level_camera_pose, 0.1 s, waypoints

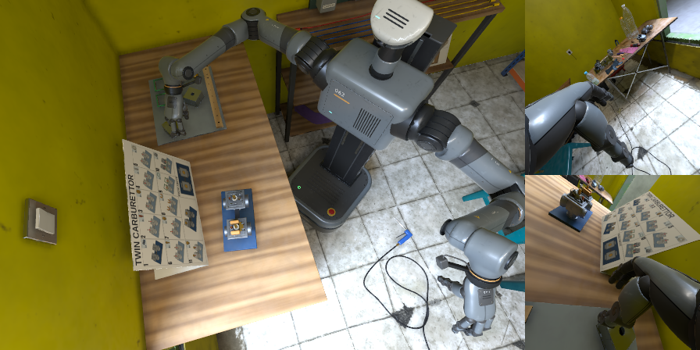R -342 961 624, -1 100 -1, -17 -1 -99, 57, tips 17 10 124, 27 83 125, 6 83 124, -13 40 66. L 460 826 -20, -1 100 0, -16 0 99, 96, tips 17 13 122, 29 -106 123, 6 -107 125, -18 -107 121. Base. Camera 1064, -3 92 39, 100 3 0
R414740406499600499483499401057t500500500i500500500m500500500r500500500 L615706245499600500484500599096t500500500i500500500m500500500r500500500 B500500500

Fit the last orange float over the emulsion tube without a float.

R405744435500600500479500402057i499499500r500500499 L615707245500600500485499599096
